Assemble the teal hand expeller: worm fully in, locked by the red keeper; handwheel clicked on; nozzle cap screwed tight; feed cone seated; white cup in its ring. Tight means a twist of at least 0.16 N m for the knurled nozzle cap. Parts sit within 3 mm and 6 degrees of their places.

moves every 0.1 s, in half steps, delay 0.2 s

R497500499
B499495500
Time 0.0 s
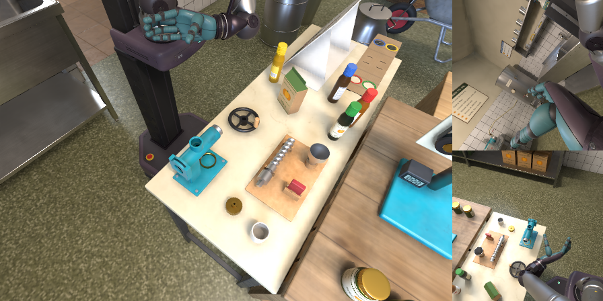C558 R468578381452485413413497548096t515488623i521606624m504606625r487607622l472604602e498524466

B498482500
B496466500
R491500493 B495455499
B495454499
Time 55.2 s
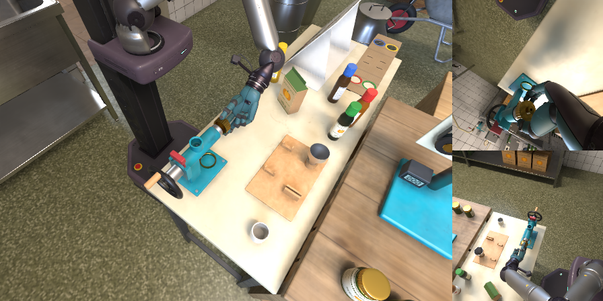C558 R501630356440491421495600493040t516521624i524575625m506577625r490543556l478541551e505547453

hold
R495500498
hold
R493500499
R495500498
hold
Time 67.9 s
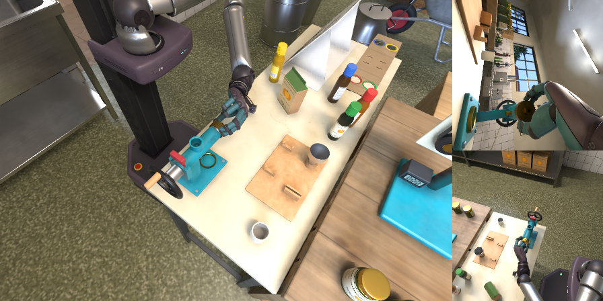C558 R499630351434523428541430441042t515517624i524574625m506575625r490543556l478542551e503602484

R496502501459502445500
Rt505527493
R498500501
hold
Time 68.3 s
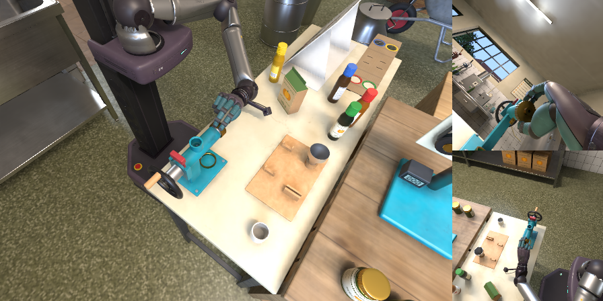C558 R499630351446524419500404472042t513517624i524574625m506575625r490543556l478542551e502615481

R498500501500502500500
Rt504518497i499493499m500492498
R498500501501502502500t501505500i500498500m500498500
R498500501503502503500t500499500i500501500m500501500
Rt500497500i500503500m500503500
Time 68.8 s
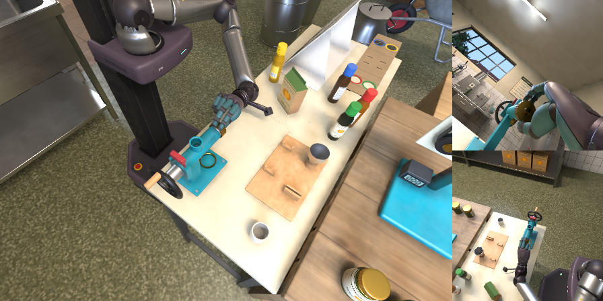C558 R499630351446523419499404473044t513516625i524574625m505575625r490543556l478542551e502615481

R497502499508502510500t500495500i500506500m500505500
R499500496531502539500t501494500i500507500m500507500r500500503l500500503
R499500496555502573500t501497500m501504500r500499504l500499504
R499500496574500598500r500498507l501497504
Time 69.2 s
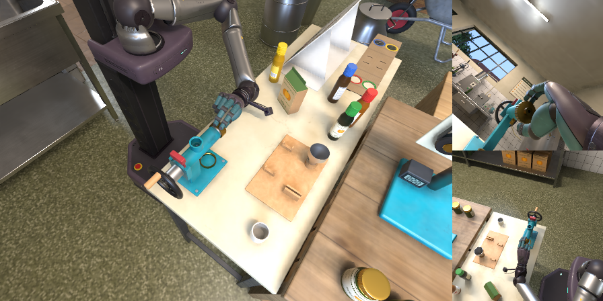C558 R499630351444524421506406468054t514511625i524580625m505581625r490543557l478542552e502613482

R499502498582500607500t501501500r500499504l501498504
R499504498585500610500r500500503l500500503e518336480
R499504496585500610500r500500502l500500503
R499504496585500610500r500500502
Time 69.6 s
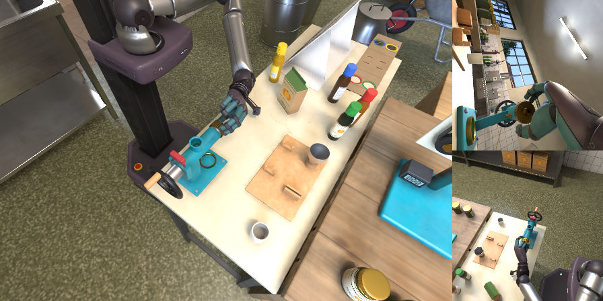C558 R499630351429519432552448432056t515511624i524582625m506582625r490541563l478539557e504592482

R499504496585498610500
R499504498585498610500r500499501
R499504498585498610500r500499501
R498502501585500610500
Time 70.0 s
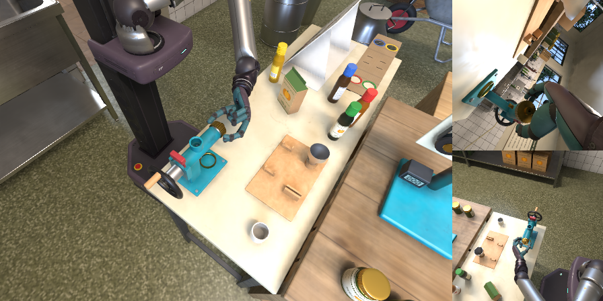C558 R499631351422502438561525425056t515511624i524582625m506582625r490541565l478539559e506560466

R498502501585500610500
R496500501585500610500
R494500502585500610500t500507500i500493500m500493500
R493500503585502610500t500504500i500498500m500498500
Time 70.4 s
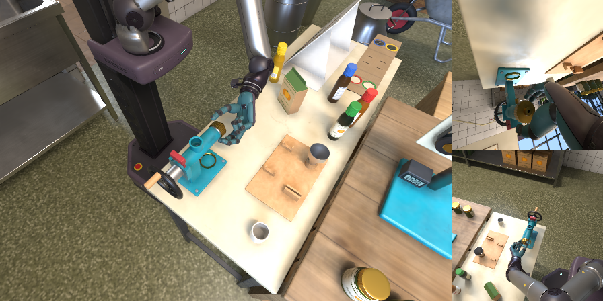C558 R499630351427483434522586454056t515511624i524582625m506582625r490540566l478539559e505543441

R493502503580502603500t501514499i499493500m500494499r500500498l501500499
R494502500557502572500t500504500i499500500m500495500r500500501l501500500
Rt500499500m500499500r500500501
R496500500t500511498i500494499m500496499r499500500
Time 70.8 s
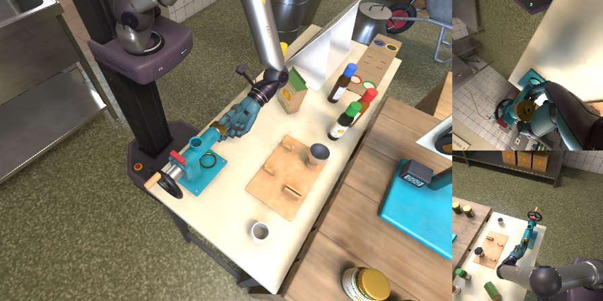C558 R499630351439476424466594497045t516518625i523578625m506577625r490540565l479539559e507546425

R496500500495500493500t500524494i499488498m500491497r500500497l500500498
R497500499469500461500t501532491i499485497m500486496
R501498497442500424500i499486498r500500497l501500497
R503498497423500399500t503532491i499485498m499486497r500500497
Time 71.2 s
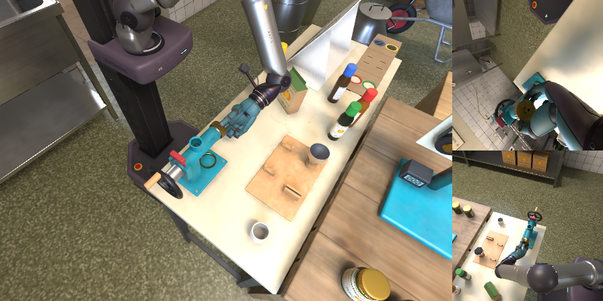C558 R499630351438476426473596492042t514519624i524576625m506576624r490540563l479539557e507545425

R503496497417500389500r500500497l501501498
R501496497416498387500r500500497l500500498
R501496497414498388500t504529492i498487498m500488497r500500497l500500498
R499494498414498388500t504527493i498489498m500489497l500500498
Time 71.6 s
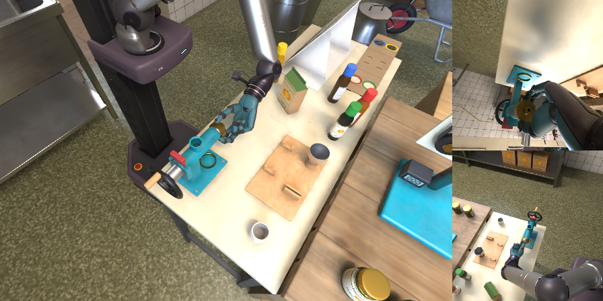C558 R499630350425487435532579447041t514519624i525575625m506575625r490540560l479540554e504543441

R499494498413500386500t504525494i498490498m500491498r500501498l500501498
R499494498413500386500t505523495i498491498m500492498
R497494499413500386500t505521495i498492498r500501498l500501499
R498494501411500387500m500492498r499501499l500501499
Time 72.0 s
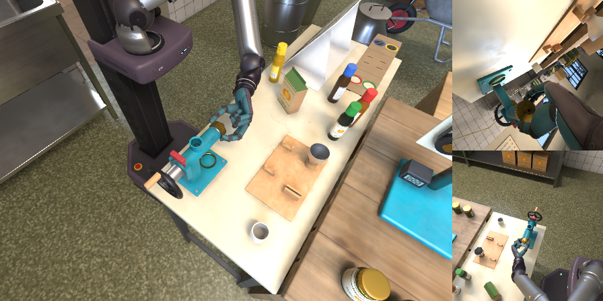C558 R499630350422504438562521424042t514518624i524575625m506575625r490541558l479540552e506560467

R496494501411500387500i499492499
R496496501411500387500t504526494i499490499m500491498r500502499l500501499
R496498501411500387500t504529492i499488498m500489497
R494498502411500387500t504530492r500501499
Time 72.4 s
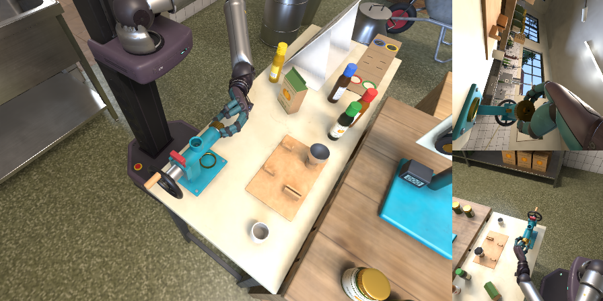C558 R498630351431521431549443434042t515518624i523575625m506575625r490542556l478542551e504592482

R494500502419500395500t503528493
R496500501445502427500t504528493i499490498m500491497
R498500501472502462500t504526493
Rt505525494i499492498m501492498
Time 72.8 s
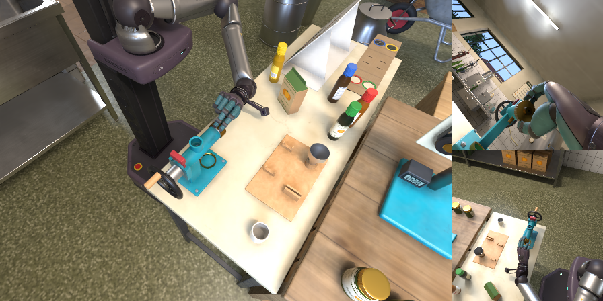C558 R498630351446523419501404471042t514518624i524574625m506574625r490543556l478542551e502614482

Rt506524494m501493498
Rt506523495
Rt505522495i499493499
R499500498501502502500t502511498i499496499m500496499
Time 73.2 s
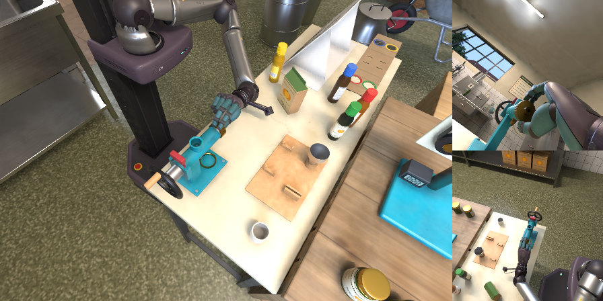C558 R498630351447523419496403475042t514517624i524574625m506575625r490543556l478542551e502615481

R499500498501502504500t499500500i500501500m500501500
Rt500498500i500502500m500502500
Rt500497500i500504500m500504500
R497500499520502522500t501494499i500507500m500508500r500499502l500499502
R499500498545502557500t502494500m500506501r500499504l500499503e508432514
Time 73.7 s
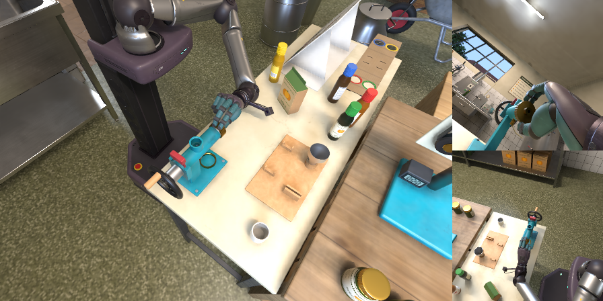C558 R499630351446523419497403475047t513515624i523576625m506577625r490543556l478542551e502615481

R501500497568500589500t502498500m500503500r500497505l501498506
R501502497581500605500r500499506l500499504
R500502496586500612500t500502500l500500503
R499504496587500614500r500500504l500500502
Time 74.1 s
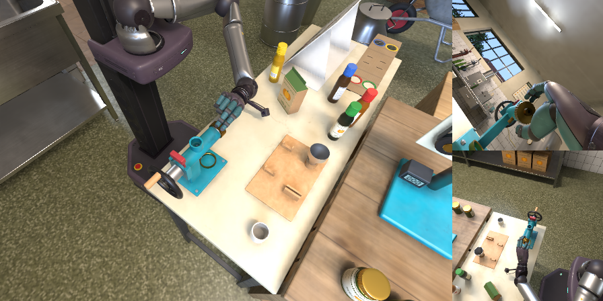C558 R499630350435523427534423446057t515510624i523582625m506583625r490540561l478540556e504601483

R499506496587500614500r500500502
R499506498588500611500r500500502
R499504498588500611500l501500501
R499502498588498611500
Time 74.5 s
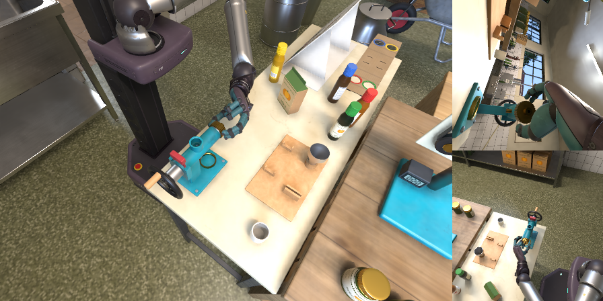C558 R499630350424512436562484423056t515511624i523582625m506583625r490540565l478540558e506572474

R497502499586498612500
R497502499587498614500l500499501
R496502501589500613500
R496500501589500613500t500501500i500499500m500499500
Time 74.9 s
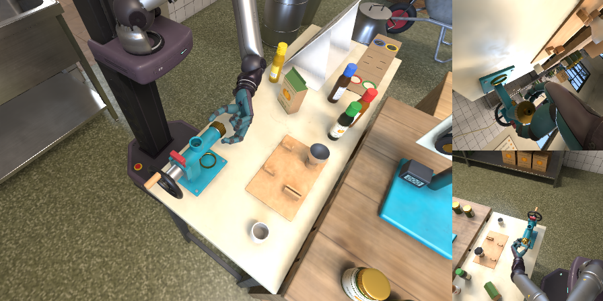C558 R499631350423492437546561435056t515511624i523582625m506583625r490541566l479540559e505547450

R494500502589500613500t500511500i500490500m500489500
R493502503589502613500t501509500i500496501m500496500r500500499l500500499
R493502503571502590500t500504500i500496500m500497500r500499500l501500500
R493502503543502554500t500502500m500498500
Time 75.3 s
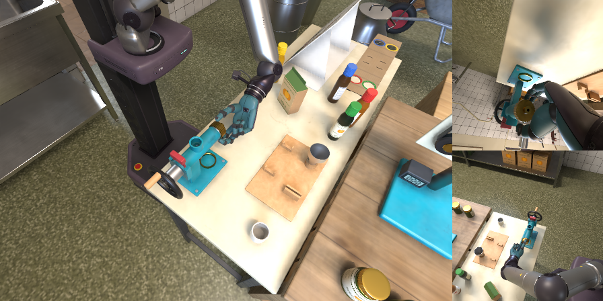C558 R499630350436477427482597485045t515518624i524578625m506577625r490540566l478539559e506544429

Rt500515497i499491498m500492498r500500498l500500499
Rt501527494i499486498m500487497r500500497l500500497
R497498499483500479500t502531491i499485497m500486496r500500497
R499498498455500443500t503531491i499484497m500485496r500500497l501501497
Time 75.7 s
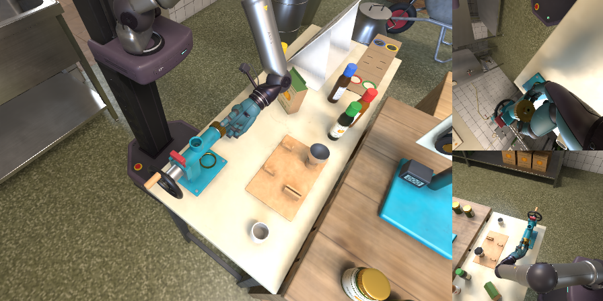C558 R499630350441476423460591503043t515518624i523577625m506576625r490540565l479539558e507546423

R501496497429500410500t503532491i498484497r500500497
R503496497418500393500r500500497l501501498
R501496497414500388500t504530491r500500497l500500498
R501496497413500386500t504528492i498486497m500486496l500500498
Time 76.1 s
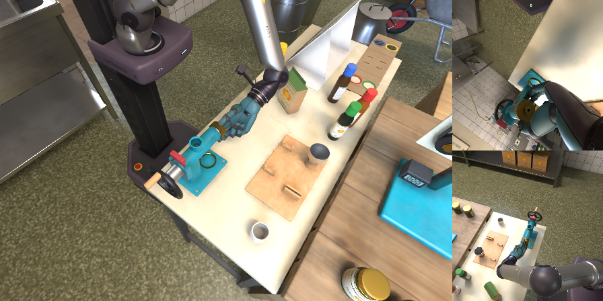C558 R499630350431479431500596471041t514519624i524576625m506575625r490540561l479540555e505542433

R501494497413498386500t504526493i498487498m500488497r500501498l500500498
R499494498413498386500t504525494i498488498r500501498l500501498
R497494499413498386500t504524494i499489498m499490497
R497494499413498386500r499501499l500501499
